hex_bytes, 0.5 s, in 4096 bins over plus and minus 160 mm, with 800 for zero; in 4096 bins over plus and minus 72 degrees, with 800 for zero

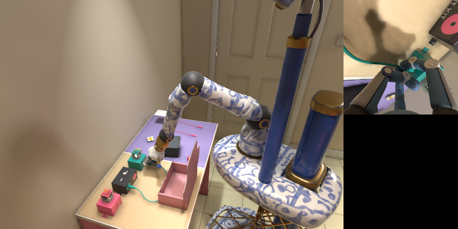R -158 867 919, -42 90 14, -85 -45 28, 14, tips 0 28 102, 7 3 132, -9 1 131. Base. Camera 892, -2 51 86, 100 4 0

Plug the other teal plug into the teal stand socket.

800800800800800800BB28008027FA94889A8DC6B28AF8E47FC7FF800
